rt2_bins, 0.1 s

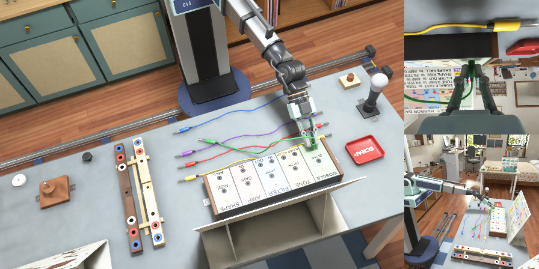R 847 152 877, 81 1 -59, -1 100 0, 13. Base. Camera 1392 -210 1903, -56 3 -83, 26 96 -14

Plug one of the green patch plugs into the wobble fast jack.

0 128 129 129 129 126 129 255 128 128 128
